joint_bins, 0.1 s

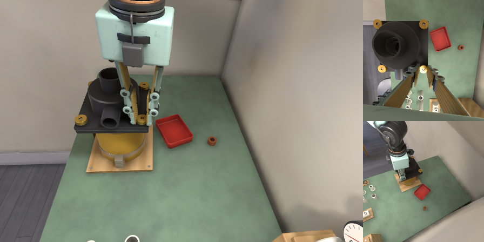R joints 43 41 96 2 43 -37, 630 -556 227, 3 1 -100, -13 -99 -2, 26. Torso joints 166. Camera 250 -584 581, 70 -14 -70, -10 -99 9

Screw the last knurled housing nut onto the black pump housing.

128 128 129 130 127 157 0 128
